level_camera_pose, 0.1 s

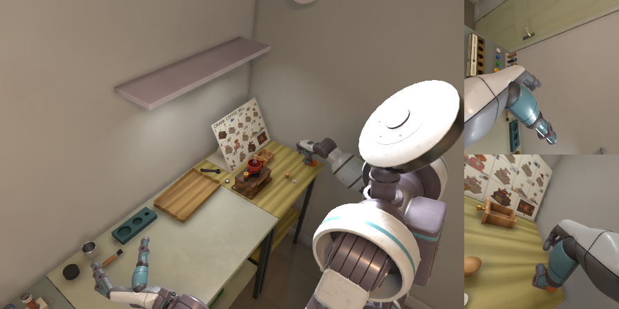R 455 1131 1391, 0 97 25, -33 -23 91, 24, tips 24 27 134, 25 88 134, 8 55 91. L -266 749 475, -40 -11 91, 87 -36 34, 119, tips 21 14 152, 30 -130 154, 6 -130 154. Base. Camera 2001, 3 63 78, 100 -4 0
R614783598500597525467477591024t500500500i500500500m500500500 L434687369460489591587464534119t500500500i500500500m500500500 B500500500

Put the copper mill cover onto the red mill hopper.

R625787603507599513469489594025t500499499i500503501m500500502
